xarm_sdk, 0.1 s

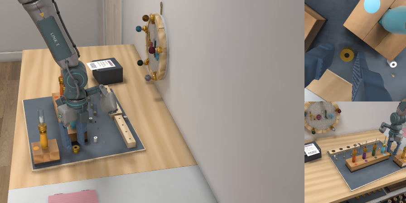R 519 65 44, 0 0 -100, 82 57 0, 34. Base. Camera 625 -1000 822, 11 86 -51, 99 -10 4
arm.set_servo_cartesian([518.9, 65.2, 44.3, 179.9, 0.0, 125.0])
arm.set_gripper_position(321)
base.move(0.0, 0.0, 0.0)

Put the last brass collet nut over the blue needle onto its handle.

arm.set_servo_cartesian([518.2, 65.2, 31.0, 179.9, 0.0, 125.0])
base.move(0.2, 0.1, 0.0)
